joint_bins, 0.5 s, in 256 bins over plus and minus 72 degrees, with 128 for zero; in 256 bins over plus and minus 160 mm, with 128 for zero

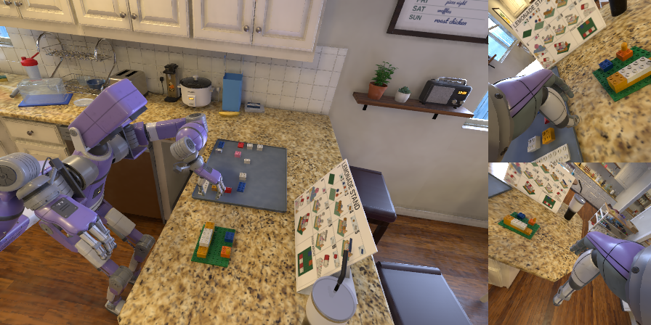R joints 140 80 -52 119 -84 108 -142, 382 -335 245, 0 0 -100, 100 0 0, 96, tips 15 -12 123, 21 106 124, 4 106 125, -13 107 122. L joints 131 35 -82 115 64 -96 85, 529 74 86, 1 -1 -100, -99 -16 0, 41, tips 15 -19 124, 24 -75 125, 6 -74 125, -10 -40 66. Torso joints 339. Base. Camera 811 -610 782, -18 79 -58, 96 27 8

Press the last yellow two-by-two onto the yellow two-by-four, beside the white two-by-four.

128 128 128 128 128 127 128 255 128 128 128 128 128 128 128 128 128 128 128 128 127 161 130 146 132 133 117 109 128 128 128 128 128 128 128 128 128 128 128 128 129 128 128 128
